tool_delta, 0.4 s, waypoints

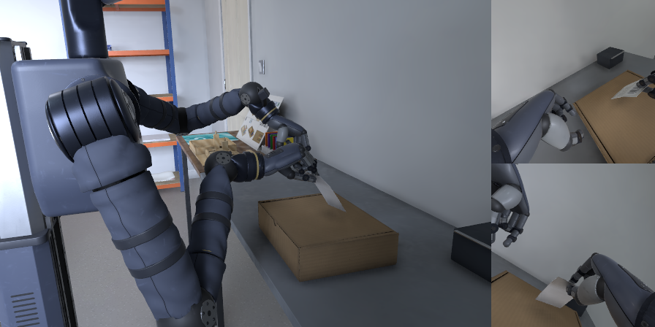R 147 255 845, 74 64 19, 62 -77 15, 0, tips 15 42 123, 17 52 125, 7 45 62, -10 43 56, -22 41 51. L 127 262 1016, 3 94 -34, -100 0 -9, 17, tips 15 -24 124, 15 -69 125, 6 -43 74, -10 -40 66, -22 -39 59. Base. Camera 433, -1 25 97, 100 4 0

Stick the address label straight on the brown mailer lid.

R504500507496499507500t503511496i502488495m500500500r500500500l501499501 L500500500500500500501t500500500i499500500m500500500r500500500l500500500 B500500500
